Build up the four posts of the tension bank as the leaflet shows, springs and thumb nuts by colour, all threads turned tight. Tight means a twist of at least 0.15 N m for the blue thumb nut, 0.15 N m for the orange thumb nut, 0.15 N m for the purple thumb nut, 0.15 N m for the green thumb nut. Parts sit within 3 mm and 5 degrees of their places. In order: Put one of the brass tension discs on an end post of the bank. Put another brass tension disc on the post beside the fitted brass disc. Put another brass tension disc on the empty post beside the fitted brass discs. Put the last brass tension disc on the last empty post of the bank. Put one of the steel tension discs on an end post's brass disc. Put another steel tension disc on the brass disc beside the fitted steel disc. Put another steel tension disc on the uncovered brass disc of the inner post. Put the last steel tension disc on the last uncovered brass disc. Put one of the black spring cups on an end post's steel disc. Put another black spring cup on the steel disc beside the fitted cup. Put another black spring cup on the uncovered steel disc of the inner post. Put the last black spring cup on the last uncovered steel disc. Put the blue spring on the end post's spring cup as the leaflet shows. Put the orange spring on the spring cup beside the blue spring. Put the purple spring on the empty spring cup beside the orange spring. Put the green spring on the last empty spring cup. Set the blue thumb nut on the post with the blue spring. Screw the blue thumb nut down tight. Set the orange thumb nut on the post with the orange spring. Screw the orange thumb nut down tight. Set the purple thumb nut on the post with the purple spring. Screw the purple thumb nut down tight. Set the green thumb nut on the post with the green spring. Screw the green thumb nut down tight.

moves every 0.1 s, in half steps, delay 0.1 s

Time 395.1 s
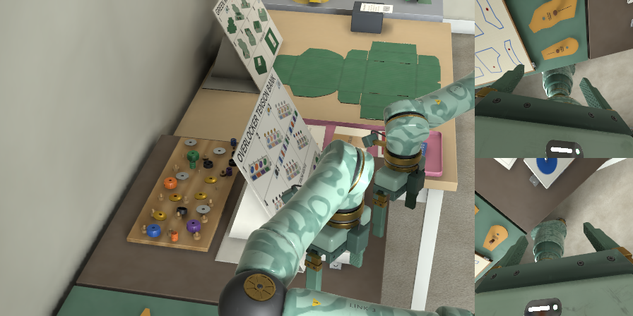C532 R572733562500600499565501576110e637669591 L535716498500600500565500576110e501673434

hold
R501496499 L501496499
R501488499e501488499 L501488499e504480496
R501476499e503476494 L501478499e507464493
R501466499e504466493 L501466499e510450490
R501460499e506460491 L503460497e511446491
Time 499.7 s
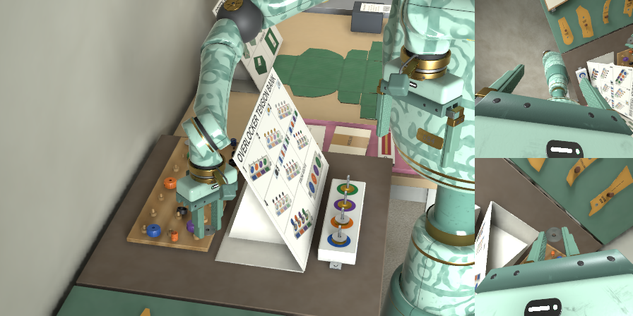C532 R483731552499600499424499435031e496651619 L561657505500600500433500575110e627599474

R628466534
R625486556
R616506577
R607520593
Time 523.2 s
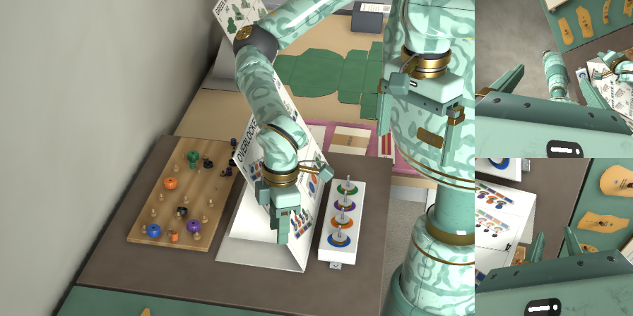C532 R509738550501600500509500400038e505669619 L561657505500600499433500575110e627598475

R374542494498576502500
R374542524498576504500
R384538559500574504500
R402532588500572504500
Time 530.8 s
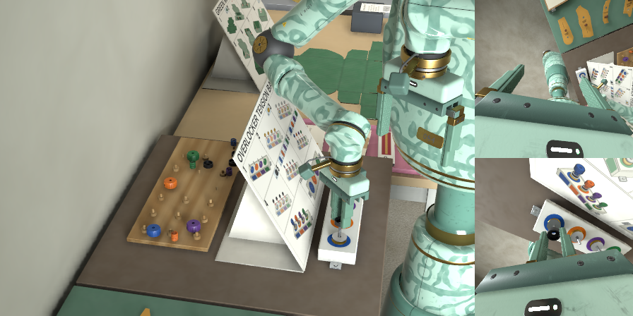C532 R549753586500600499452501588024e515681647 L561657505500600500433500575110e627598475

R500510500
R500510500
R500510500
R500510502
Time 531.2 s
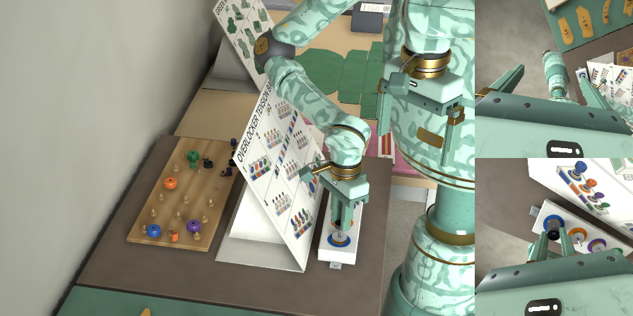C532 R549755586500600500452501588024e515682647 L561657505500600500433500575110e627598475

R500510502
R500512502
R502512500
R502510500
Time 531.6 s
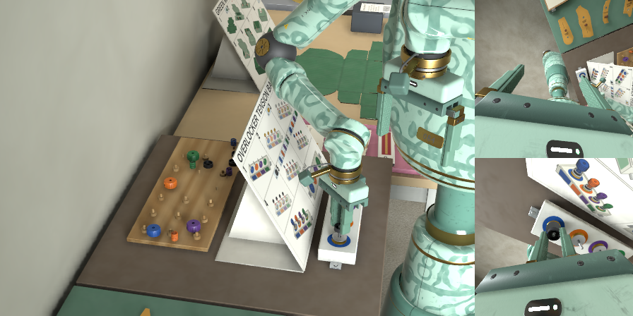C532 R549757586500600499452501588024e516682647 L561657505500600499433500575110e627598475

R500510500
R500512500
R500500500
hold
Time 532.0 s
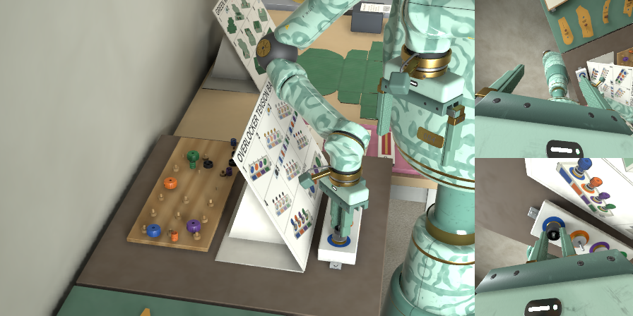C532 R549758586500600499452501588024e516683647 L561657506500600499433500575110e627598475

hold
hold
hold
hold
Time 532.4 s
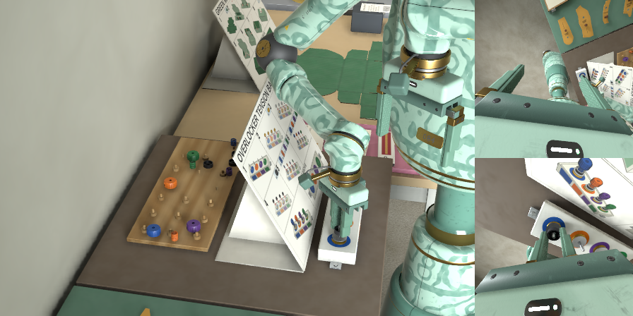C532 R549758586500600499452501588024e517683647 L561657505500600500433500575110e627598475

R500498500
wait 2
R500502500
R500508500
R500510500
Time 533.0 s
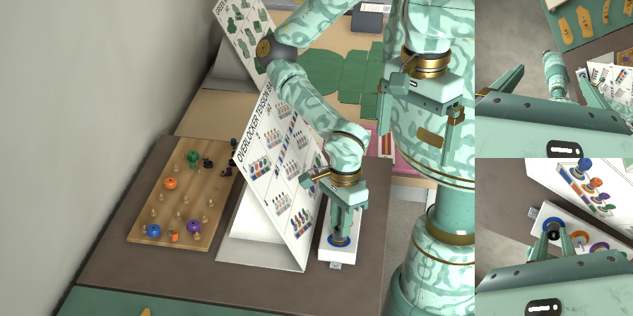C532 R549759586500600499452501588024e517683647 L561657505500600499433500575110e627598475

R500510502
R500510500
R500510500
hold
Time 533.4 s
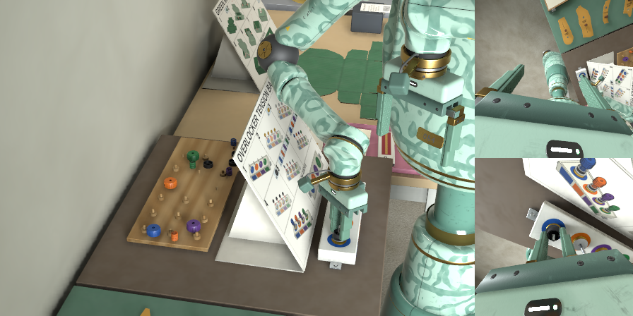C532 R549761586500600499452501588024e517683647 L561657505500600499433500575110e627598475

hold
R500500500
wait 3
R500500500500500500510
R500500500500500500507
hold
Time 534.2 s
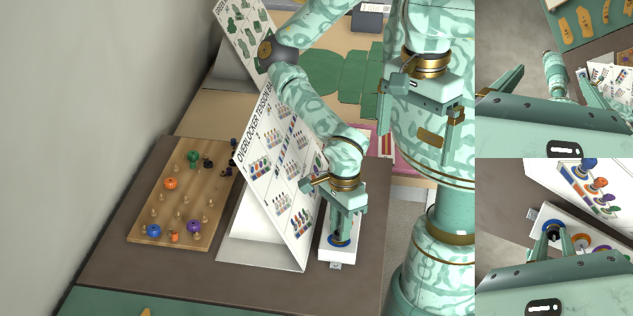C532 R549761586500600499452501588033e517684647 L561657505500600500433500575110e627598475

hold
R500496500
R500478502
R498458500
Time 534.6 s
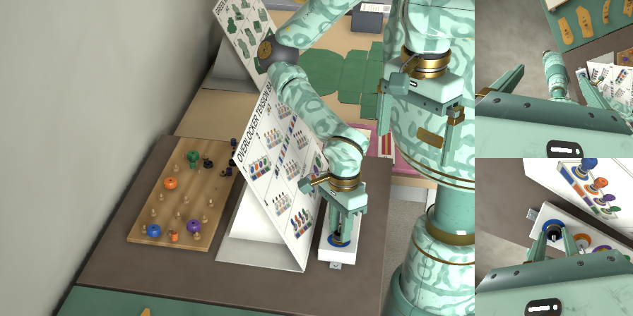C532 R549761585500600499452501588031e517684647 L561657505500600500433500575110e627598475

R483436485
R462422470502498500500
R443414454502496500500
R431410446500494500500
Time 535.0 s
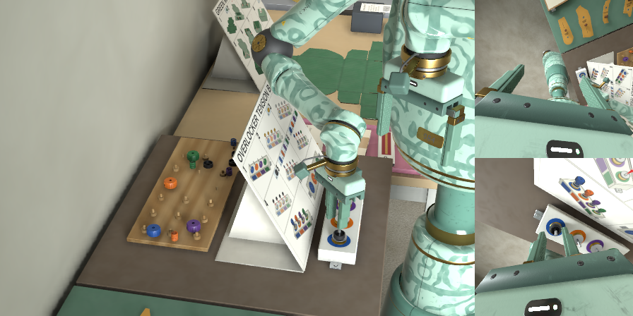C532 R545749583500600500452501588031e513680646 L561657506500600499433500575110e627598475

R425408443500492500500
R423408443502492500500
R423408445502492500500
R423408445500492502500
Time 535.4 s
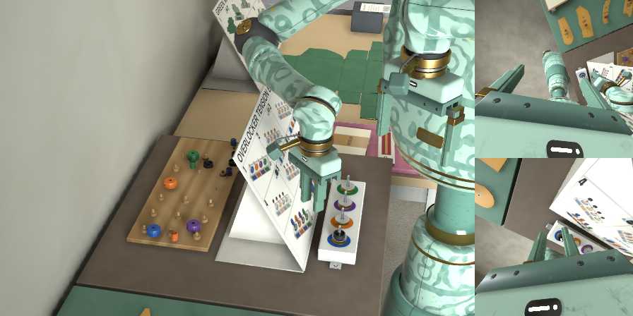C532 R530730571500600500447500585031e504670639 L561657505500600499433500575110e627598475

R421410449500492502500
R415414453500492500500
R404420462500492500500
R395426474500490500500
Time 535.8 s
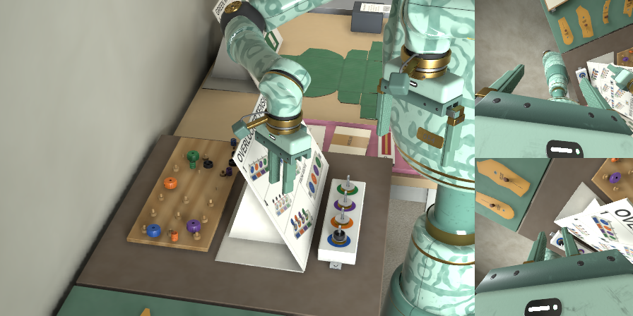C532 R513711560500600500442500582031e497658631 L561657505500600499433500575110e627598475

R388436489500490500500
R385446507500490500500
R390462535502490502500
R400478560500492502500e495492544
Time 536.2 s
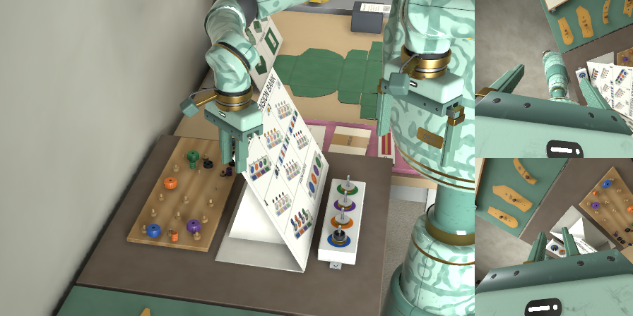C532 R487696558501600500436501577031e493647631 L561657505500600499433500575110e627598475

R423500587500492502500
R443522609500490500500
R465538620500488500500
R481548621500490500500
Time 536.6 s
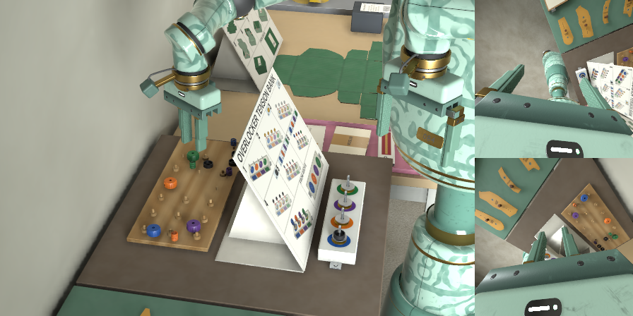C532 R473696574500600500431501573031e493648643 L561657505500600500433500575110e627598475

R491558618500490500500
R497566614502490500500
R501572610502490500500
R505574609500490500500
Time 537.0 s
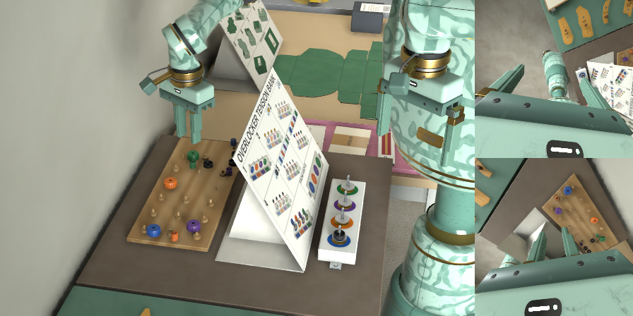C532 R470708599500600500426500567031e499648665 L561657505500600500433500575110e627598475

R508576607500490500500
R508578607500490500500
R510578605500490500500
R510580605500492500500
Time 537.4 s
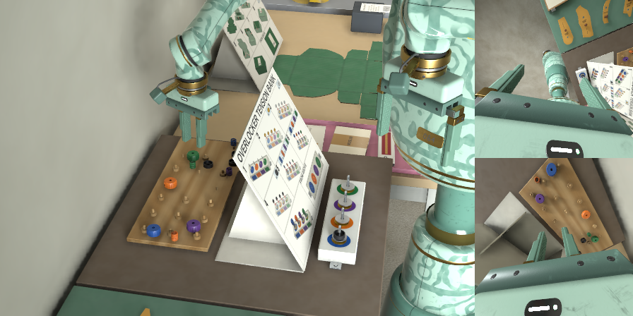C532 R471725621500600500421500562031e506645679 L561657506500600500433500575110e627598475

R512580603500492500500
R512580603500492500500
R512578605500492500500
R512576605500494500500
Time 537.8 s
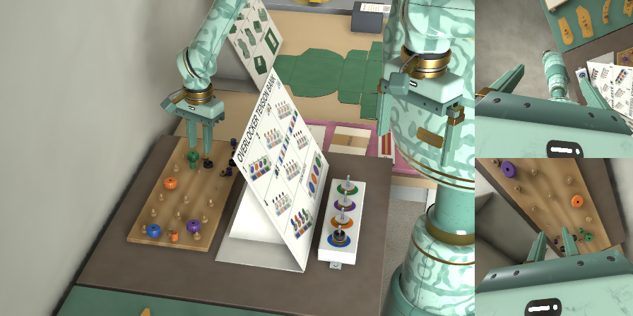C532 R473742643500600500417500556031e510642686 L561657505500600500433500575110e627598475

R514570597500496500500
R513564585500496500500
R510552563500496500500
R506540536
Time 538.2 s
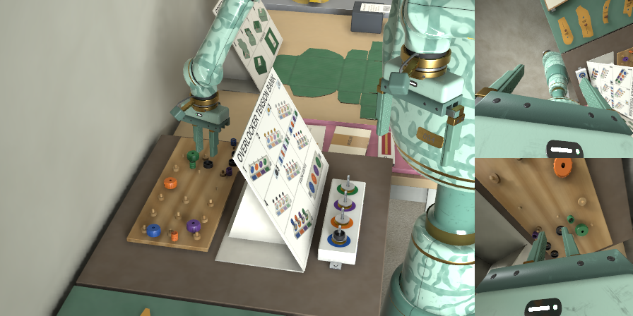C532 R475757663500600500415500553031e513645688 L561657506500600500433500575110e627598475

R503520514
hold
R500498500
hold
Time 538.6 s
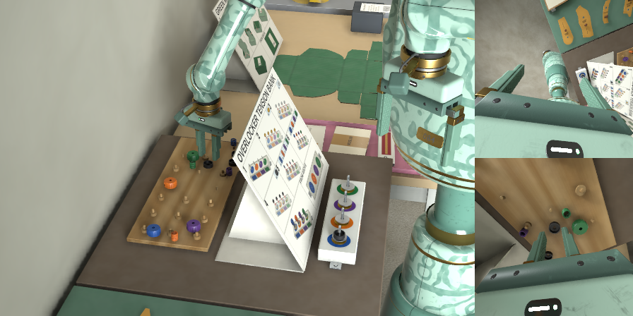C532 R476762668500600500415500553031e513648687 L561657505500600500433500575110e627598475

R500502500
R498516500
R496530500
R496530498
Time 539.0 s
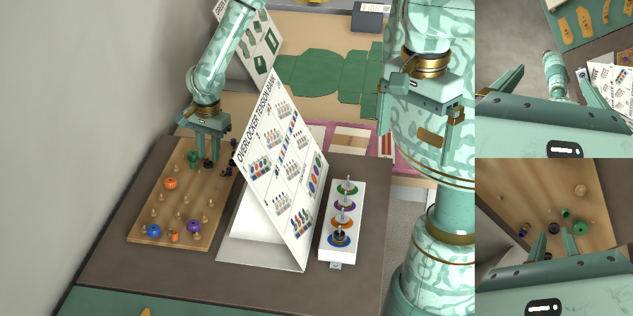C532 R475764668500600500415500553031e514650686 L561657505500600499433500575110e627598475

R498520498
R500508500
hold
hold
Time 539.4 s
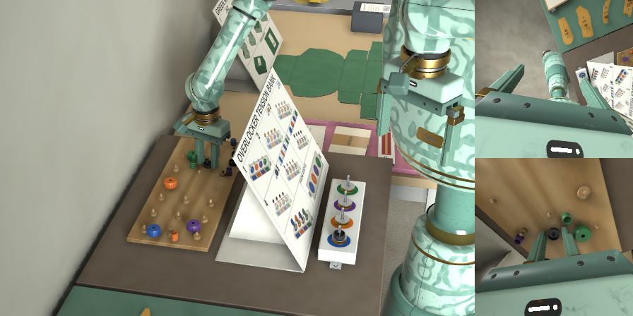C532 R475768668500600500415500553031e514655684 L561657505500600499433500575110e627598475

hold
R500500500500500500484
hold
hold
hold
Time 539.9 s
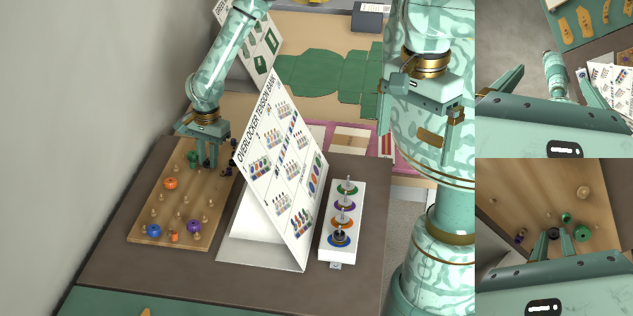C532 R475768668500600500415500553024e514655684 L561657505500600499433500575110e627598475

R502496498
R502478498
R500454496
R496434470500502500500
R492424437500504500500
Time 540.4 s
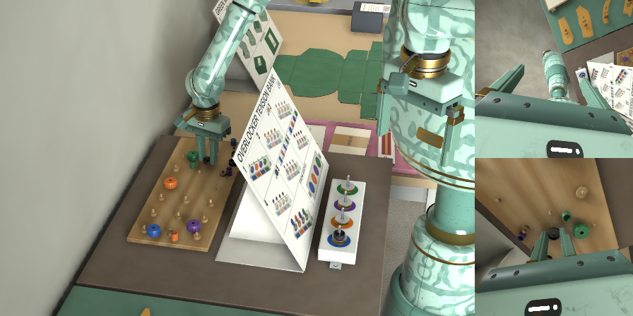C532 R475764667500600500415500553024e514650686 L561657505500600499433500575110e627598475

R490422409500506500500
R488422395500508500500
R487424385500508500500
R487426383500508500500
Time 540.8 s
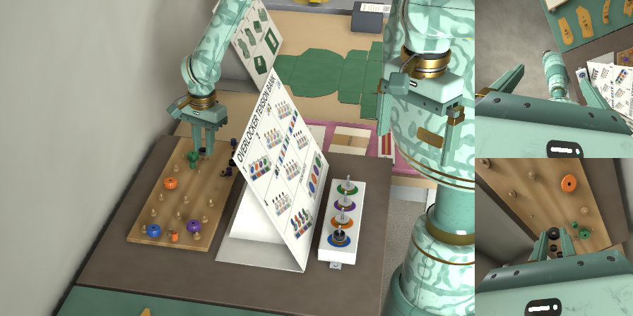C532 R473748651500600500417500556024e511643687 L561657505500600499433500575110e627598475

R489430381500510500500
R491432381500512500500
R493430379500512500500
R493432379500512500500
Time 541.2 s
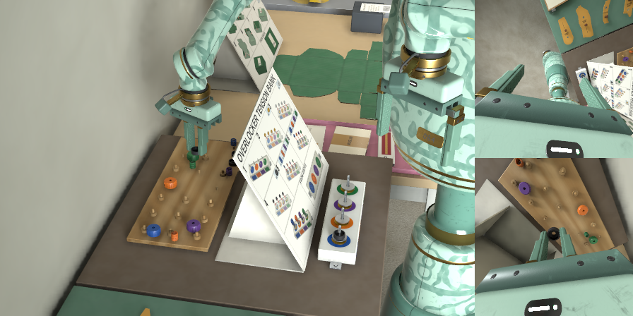C532 R471731623499600500422499563024e506648678 L561657506500600499433500575110e627598475

R495434377500512500500
R497436378500512500500
R502440376500512500500
R508444376500512500500
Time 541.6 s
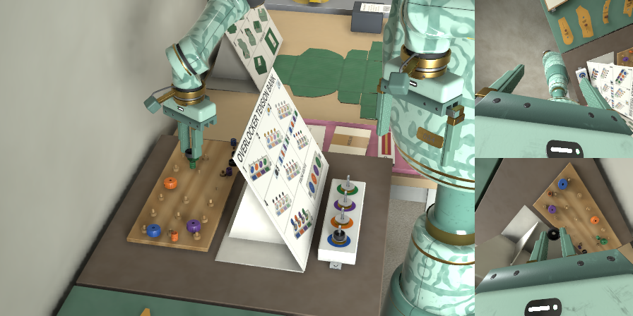C532 R470719601500600500427500568024e501653665 L561657505500600499433501575110e627598475

R516448375500512502500
R528452375498514502500
R547462383498514500500
R568476396500514500500
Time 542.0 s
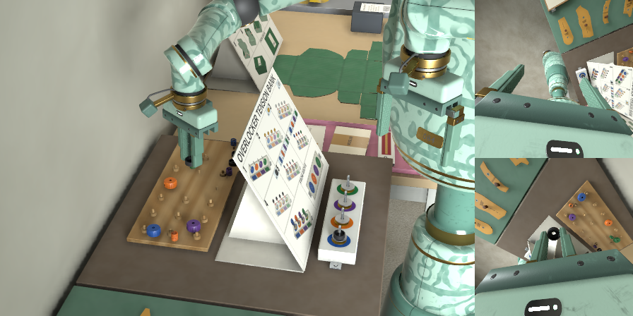C532 R474707571500600500435500576024e495653638 L561657505500600499433501575110e627598475

R595494424500512500500
R617512455498512500500
R629526488498512500500
R629538516498514500500
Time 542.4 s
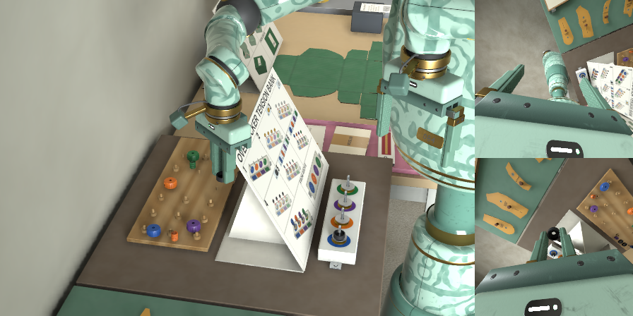C532 R491706557499600500441499581024e496654630 L561657505500600500433500575110e627598475

R620550541500514498500
R609560561500512498500
R596568574500512498500
R589572582500510498500e528548562
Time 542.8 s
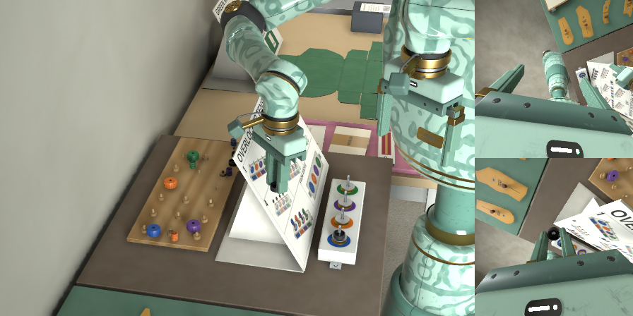C532 R519718566499600500450500586024e499662637 L561657505500600500433500575110e627598475

R585574585500510498500
R581574585500510498500
R579576585500510500500
R577576585500508500500
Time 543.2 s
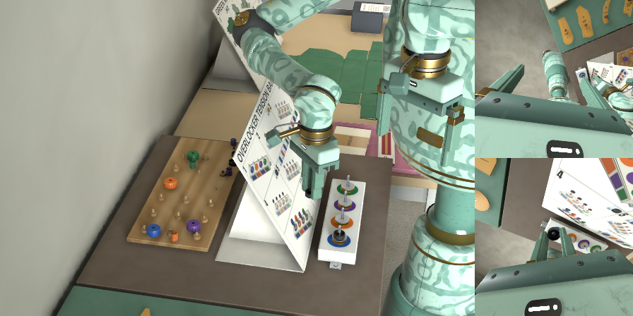C532 R534731581500600500456500590024e505670647 L561657505500600500433500575110e627598475

R571572580500506500500
R564568572500506500500
R545556553
R526540532500502500500
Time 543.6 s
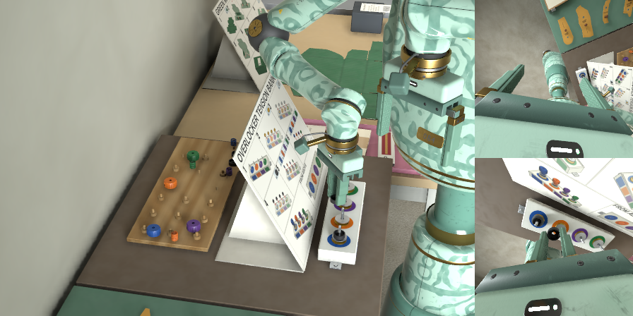C532 R550749599500600500461499592024e515677660 L561657506500600500433500575110e627598475

R511522515
hold
hold
hold
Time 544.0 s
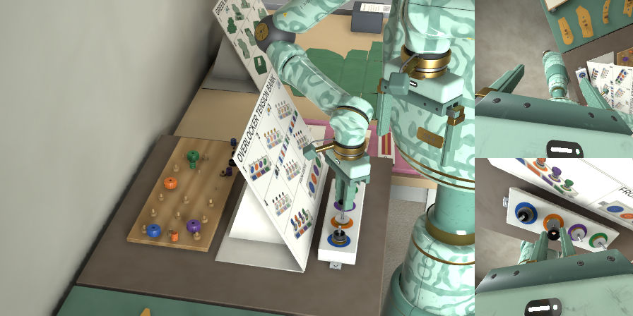C532 R552753602500600500461500592024e516678661 L561657505500600500433500575110e627598475

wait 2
R500500500
R500502500
R500506500
R502510500
R502512500
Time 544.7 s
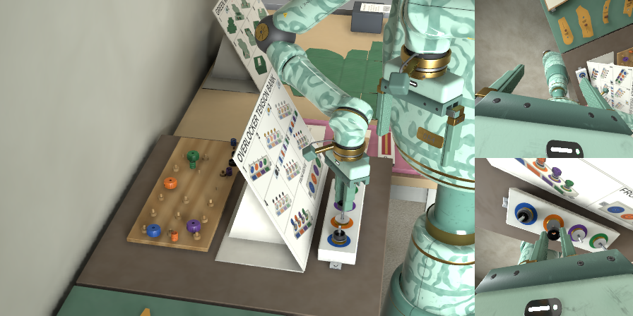C532 R552754602500600500461499592024e516678661 L561657505500600499433500575110e627598475

R500510500
R500510500
R500510500
R500510500
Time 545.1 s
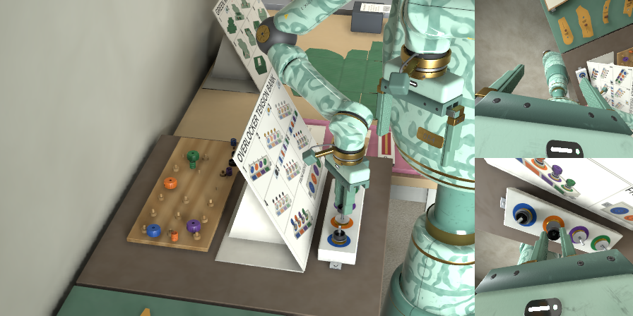C532 R552756602500600500461499592024e517679661 L561657505500600499433500575110e627598475

R500510500
R500512500
R502510500
R502510500
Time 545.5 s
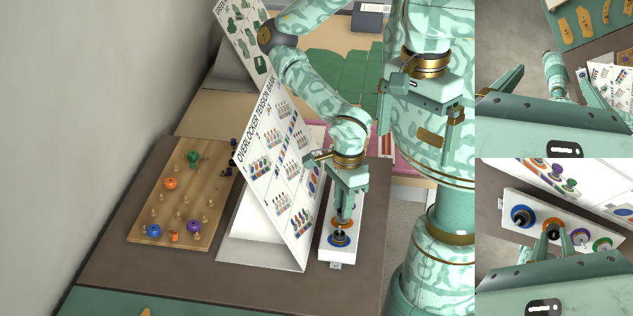C532 R552758602500600500461499592024e517679660 L561657505500600499433500575110e627598475

R500510502
R500512502
R500510500
hold
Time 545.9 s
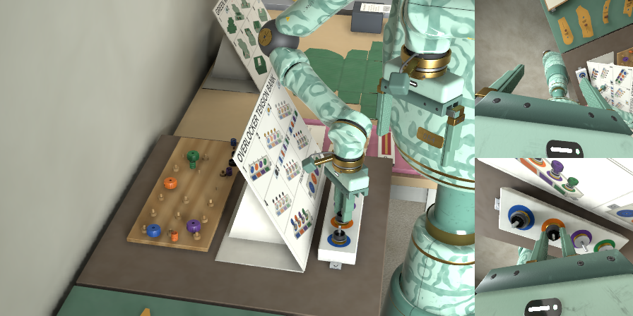C532 R552761602500600500461499592024e518680660 L561657505500600499433500575110e627598475

hold
R500500500500500500510
R500500502500500500508
hold
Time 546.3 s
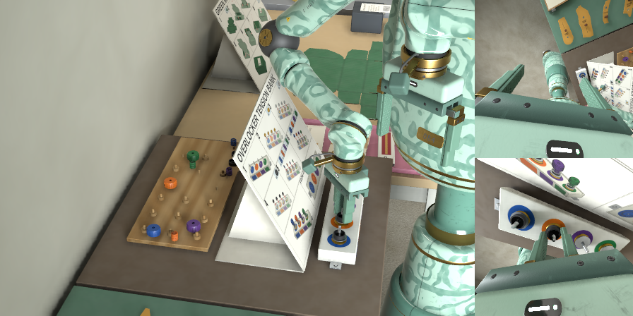C532 R552761602500600500461500592033e518680660 L561657505500600500433500575110e627598475

hold
R500496500
R500478500
R498458494500502500500
